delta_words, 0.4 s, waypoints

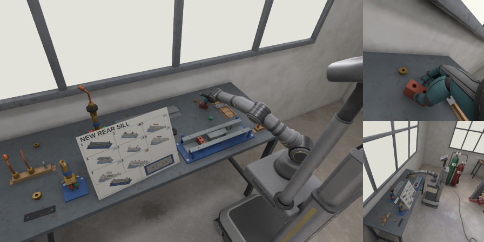R 213 926 1195, -34 93 14, 38 0 93, 19, tips 13 22 104, 20 54 106, 5 54 105. Base. Camera 960, 4 67 74, 100 -7 0

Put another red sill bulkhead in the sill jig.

R right 9 up 46 near 12 ccw 4 close 15t501516495i499491498m500492497 B500500500
